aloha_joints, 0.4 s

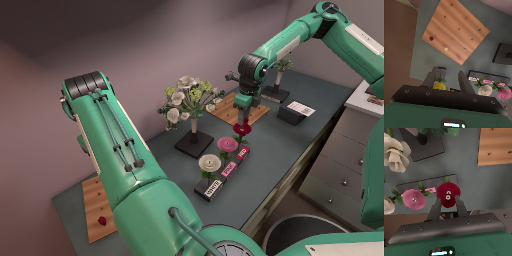R joints 117 24 -109 104 -68 77 -100, 532 -50 207, 0 0 -100, -10 -99 0, 35. L joints 112 43 -103 66 104 -97 19, 708 386 284, 1 -1 -100, -7 -100 1, 53. Torso joints 509. Base. Camera 350 553 687, 44 -62 -65, -83 -56 -3
[1.953, 0.750, -1.804, 1.158, 1.815, -1.697, 0.324, 0.48, 2.039, 0.415, -1.910, 1.816, -1.183, 1.341, -1.753, 0.32, 0.509, 0.000, 0.000, 0.000]

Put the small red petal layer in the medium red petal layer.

[1.953, 0.750, -1.804, 1.158, 1.815, -1.697, 0.324, 0.48, 2.037, 0.420, -1.912, 1.820, -1.187, 1.339, -1.754, 0.28, 0.509, 0.000, 0.000, 0.000]
